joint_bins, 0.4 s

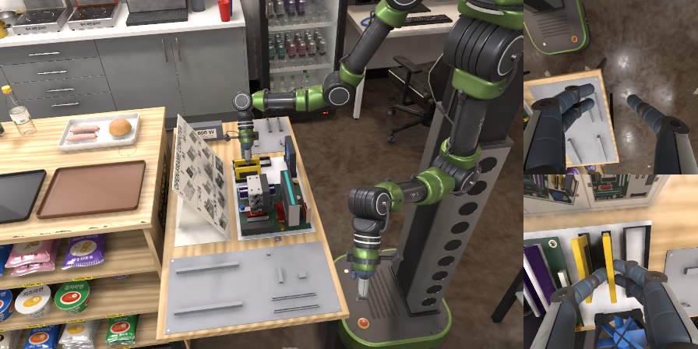R joints 13 19 68 36 -94 76, 573 -274 78, 3 -6 -100, 1 -100 6, 3, tips 0 -11 145, 12 9 147, -12 10 146. L joints 27 -15 125 -29 -82 -135, 344 415 193, 0 0 -100, 24 97 0, 46, tips 0 32 145, 12 -31 146, -12 -31 147. Torso joints 767. Base. Camera 614 963 1068, -6 -75 -65, -99 11 -4

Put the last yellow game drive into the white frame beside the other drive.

128 128 125 128 131 126 0 128 128 128 128 128 128 128 128 128 128 128 128 128 128 128 93 128 128 128 128 128 128 128 128 128 128 128 128 128
